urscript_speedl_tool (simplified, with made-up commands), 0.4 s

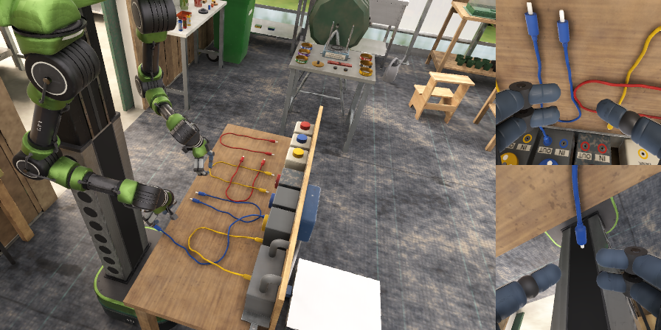R -260 996 780, -20 97 16, -63 0 -78, 30, tips 0 -24 130, 12 23 131, -12 23 130. L -95 956 1006, 30 93 -21, 36 10 93, 31, tips 0 25 129, 12 -23 130, -12 -23 130. Base. Camera 1895, 5 67 74, 100 -8 0

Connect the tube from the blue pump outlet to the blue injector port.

right: speedl(in_tool([0.005, 0.010, 0.114, 0.00, 0.33, -0.03]), a=5)
right: rq_move(194)
right: set_thumb([0.000, 0.000, 0.000])
right: set_index([0.000, 0.000, 0.000])
right: set_middle([0.000, 0.000, 0.000])
left: speedl(in_tool([0.000, 0.000, 0.000, 0.00, 0.00, 0.00]), a=5)
left: rq_move(193)
left: set_thumb([0.000, 0.000, 0.000])
left: set_index([0.000, 0.000, 0.000])
left: set_middle([0.000, 0.000, 0.000])
set_base([0.000, 0.000, 0.000])
